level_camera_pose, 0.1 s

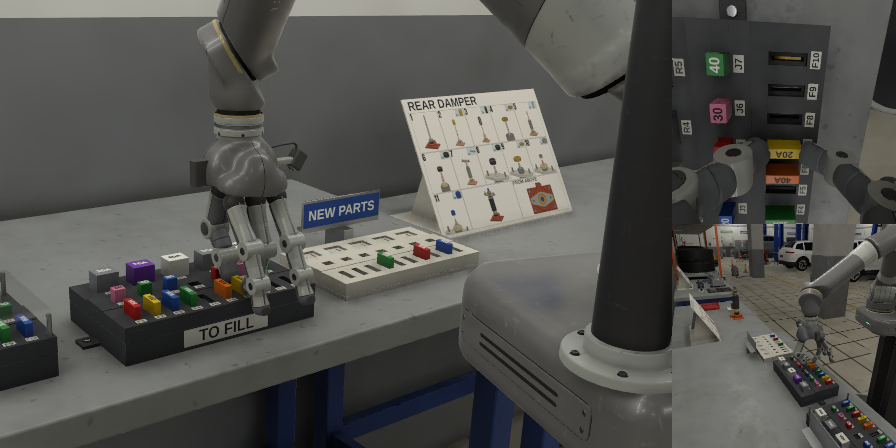R -106 385 1038, 2 100 -3, 62 -4 -78, 21, tips 0 -23 174, 30 100 174, 0 21 177, -30 94 176. Camera 1317, 1 29 96, 100 -4 0
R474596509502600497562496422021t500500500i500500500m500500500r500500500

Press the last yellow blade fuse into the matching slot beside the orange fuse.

R474596509502600497562497422007t500509497m500485494
